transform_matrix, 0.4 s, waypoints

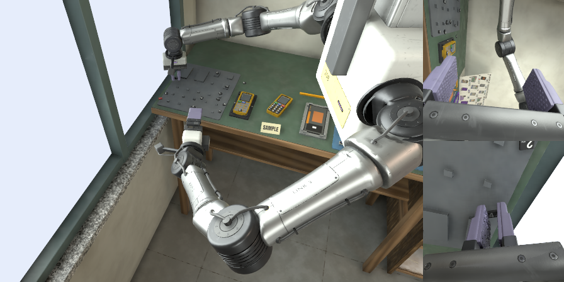R 532 -518 904, 0 0 -100, 99 10 0, 14. L 445 -81 1045, -12 -99 0, 0 0 100, 94. Base. Camera 433 661 1787, -3 -67 -74, -100 4 1
right matrix: -0.102 0.995 -0.002 0.532 0.995 0.102 -0.002 -0.518 -0.002 -0.002 -1.000 0.904; gripper: 0.014
left matrix: 0.992 -0.003 -0.124 0.445 -0.124 -0.001 -0.992 -0.081 0.003 1.000 -0.002 1.045; gripper: 0.094
base: 0.000 0.000 0.000

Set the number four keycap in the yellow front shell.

right matrix: -0.593 0.805 0.004 0.481 0.805 0.593 -0.004 -0.484 -0.006 0.001 -1.000 0.919; gripper: 0.010
left matrix: 0.993 0.000 -0.116 0.444 -0.116 0.001 -0.993 -0.081 0.000 1.000 0.001 1.045
